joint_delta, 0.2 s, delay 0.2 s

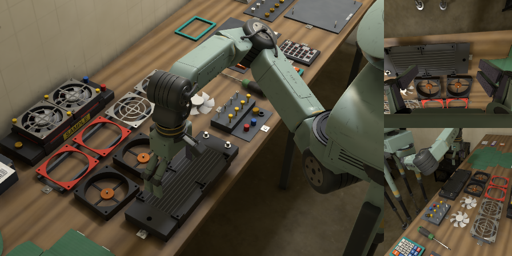R joints 30 106 -65 121 -63 101 -82, 519 210 147, -1 0 -100, 0 100 0, 120. Torso joints 574. Base. Camera 20 813 1025, 43 -59 -68, -80 -60 1

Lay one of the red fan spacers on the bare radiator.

R581479427497437457387500 B500500500
